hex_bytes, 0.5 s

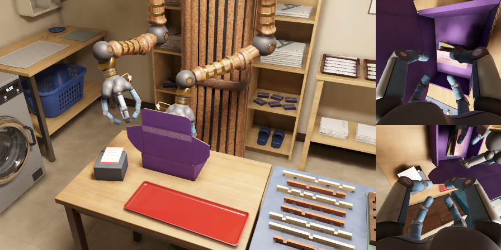R -260 775 1258, 28 91 -30, 30 -38 -87, 50, tips 0 -35 179, 35 0 178, 0 35 179, -34 0 178. L -60 906 1248, -17 91 -38, -38 30 88, 76, tips 0 51 179, 45 0 177, 0 -44 177, -50 -1 179. Base. Camera 1026, 0 54 84, 100 0 0

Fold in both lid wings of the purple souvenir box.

8048047FF800800800BE18008008008008008008008008008008008006525EE5226FA8D8C1395B80080080080E8008058007F480380180C801800800800
